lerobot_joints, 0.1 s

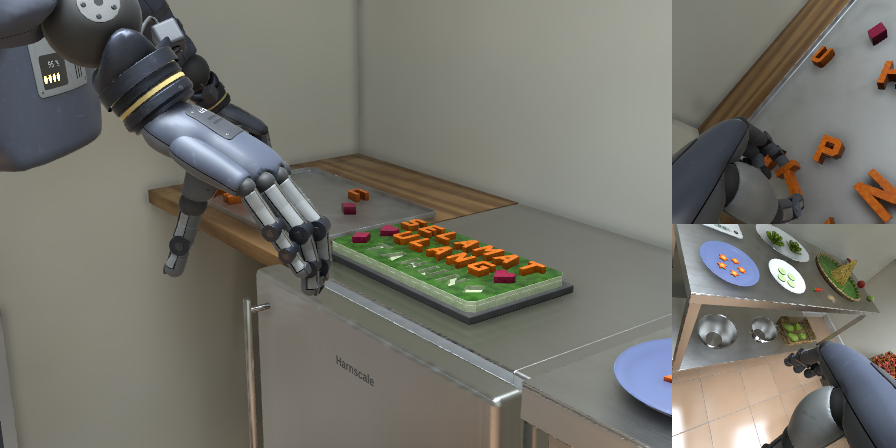R joints -6 104 2 122 75 -49 43, 473 -386 252, 0 0 -100, 100 0 0, 96, tips 15 -12 123, 21 106 124, 4 106 125, -13 107 122, -28 104 102. L joints 57 121 -120 92 35 12 65, 138 700 48, 0 0 -100, -88 -48 0, 19, tips 15 -23 124, 15 -70 125, 6 -44 71, -10 -41 63, -21 -40 57. Torso joints 773. Base. Camera 696 -1068 510, -20 93 -30, 98 21 -2
{"right_j1.pos": -5.8, "right_j2.pos": 104.4, "right_j3.pos": 1.6, "right_j4.pos": 121.7, "right_j5.pos": 75.3, "right_j6.pos": -48.9, "right_j7.pos": 43.1, "right_grip.pos": 100, "right_thumb_x.pos": 14.9, "right_thumb_y.pos": -12.0, "right_thumb_z.pos": 123.1, "right_index_x.pos": 21.1, "right_index_y.pos": 105.7, "right_index_z.pos": 124.2, "right_middle_x.pos": 4.0, "right_middle_y.pos": 106.3, "right_middle_z.pos": 125.3, "right_ring_x.pos": -12.5, "right_ring_y.pos": 106.7, "right_ring_z.pos": 121.6, "right_little_x.pos": -28.2, "right_little_y.pos": 104.4, "right_little_z.pos": 102.2, "left_j1.pos": 57.2, "left_j2.pos": 120.7, "left_j3.pos": -120.5, "left_j4.pos": 91.7, "left_j5.pos": 35.2, "left_j6.pos": 12.3, "left_j7.pos": 65.4, "left_grip.pos": 19, "left_thumb_x.pos": 15.2, "left_thumb_y.pos": -23.3, "left_thumb_z.pos": 123.8, "left_index_x.pos": 15.2, "left_index_y.pos": -70.0, "left_index_z.pos": 125.0, "left_middle_x.pos": 5.9, "left_middle_y.pos": -43.6, "left_middle_z.pos": 71.3, "left_ring_x.pos": -9.7, "left_ring_y.pos": -40.5, "left_ring_z.pos": 63.0, "left_little_x.pos": -21.1, "left_little_y.pos": -39.6, "left_little_z.pos": 56.9, "t1.pos": 772.6, "forward.pos": 0.0, "left.pos": 0.0, "turn_left.pos": 0.0}

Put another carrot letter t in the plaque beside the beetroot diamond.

{"right_j1.pos": -5.9, "right_j2.pos": 104.4, "right_j3.pos": 1.7, "right_j4.pos": 121.6, "right_j5.pos": 75.3, "right_j6.pos": -48.9, "right_j7.pos": 43.1, "right_grip.pos": 100, "right_thumb_x.pos": 14.9, "right_thumb_y.pos": -12.0, "right_thumb_z.pos": 123.1, "right_index_x.pos": 21.1, "right_index_y.pos": 105.6, "right_index_z.pos": 124.2, "right_middle_x.pos": 3.9, "right_middle_y.pos": 106.3, "right_middle_z.pos": 125.3, "right_ring_x.pos": -12.6, "right_ring_y.pos": 106.7, "right_ring_z.pos": 121.6, "right_little_x.pos": -28.2, "right_little_y.pos": 104.3, "right_little_z.pos": 102.2, "left_j1.pos": 56.3, "left_j2.pos": 124.1, "left_j3.pos": -114.8, "left_j4.pos": 101.4, "left_j5.pos": 36.1, "left_j6.pos": 3.1, "left_j7.pos": 65.7, "left_grip.pos": 4, "left_thumb_x.pos": 15.9, "left_thumb_y.pos": -30.8, "left_thumb_z.pos": 122.6, "left_index_x.pos": 15.9, "left_index_y.pos": -63.5, "left_index_z.pos": 123.8, "left_middle_x.pos": 6.9, "left_middle_y.pos": -43.6, "left_middle_z.pos": 68.9, "left_ring_x.pos": -9.7, "left_ring_y.pos": -40.6, "left_ring_z.pos": 60.7, "left_little_x.pos": -20.1, "left_little_y.pos": -40.1, "left_little_z.pos": 54.9, "t1.pos": 772.6, "forward.pos": -0.2, "left.pos": 0.1, "turn_left.pos": 0.0}
